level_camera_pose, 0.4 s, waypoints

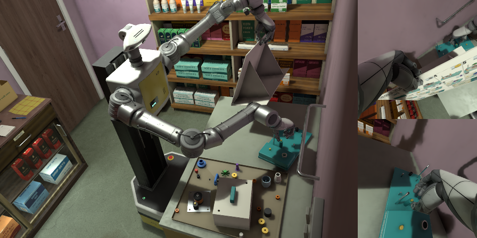R 319 1077 1017, 0 100 0, 91 0 42, 27, tips 15 30 134, 26 73 135, 7 73 135, -11 43 72. L 288 739 1369, -27 96 11, -88 -29 37, 0, tips 17 -40 133, 26 -53 135, 7 -56 134, -11 -47 60. Base. Camera 1168, -12 65 75, 98 18 0
R580769504500600500591500542027t500500500i500500500m500500500r500500500 L572685592473596511412471537000t500500500i500500500m500500500r500500500 B500500500

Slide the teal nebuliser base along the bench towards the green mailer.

R579776504500600500591500542018t501505500i500495500m500495500 L572684592473596511412470537000t492470486i496511495m498515490r500501500
